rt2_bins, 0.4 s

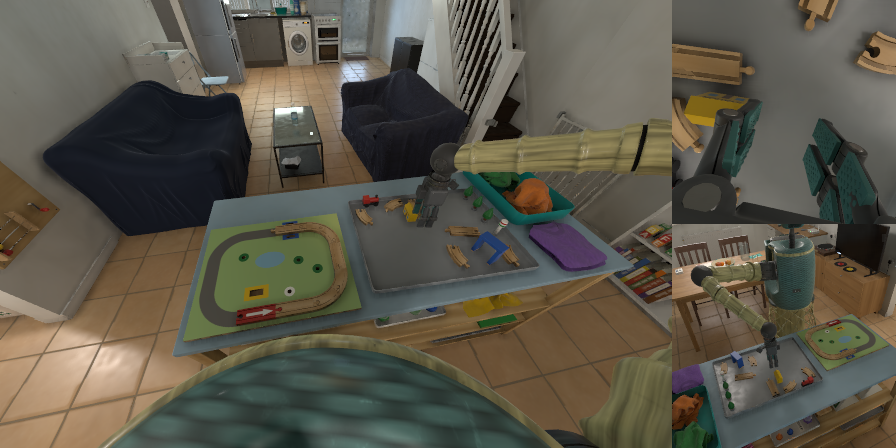R 717 -253 90, 1 1 -100, -100 -8 -1, 56. Base. Camera 130 6 661, 68 6 -74, 9 -100 0

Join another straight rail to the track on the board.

0 134 52 128 128 128 121 127 128 128 128
